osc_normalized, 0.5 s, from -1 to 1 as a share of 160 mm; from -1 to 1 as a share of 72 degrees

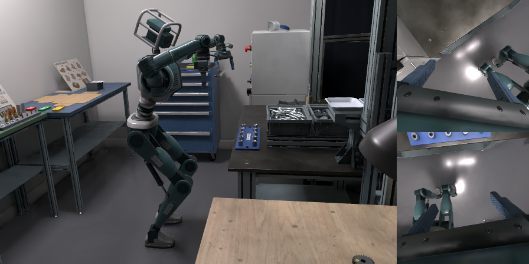R 309 -367 1098, 0 0 -100, 0 -100 0, 110. L 443 297 1077, 20 -27 -94, -81 -58 0, 110. Base. Camera 356 -2135 1410, -5 95 -30, 100 4 -4

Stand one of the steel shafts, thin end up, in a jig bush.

[0.000, 0.000, 0.000, 0.000, 0.000, 0.000, -1.00, 0.000, 0.000, 0.000, 0.000, 0.000, 0.000, -1.00, 0.051, -0.142, -0.008]
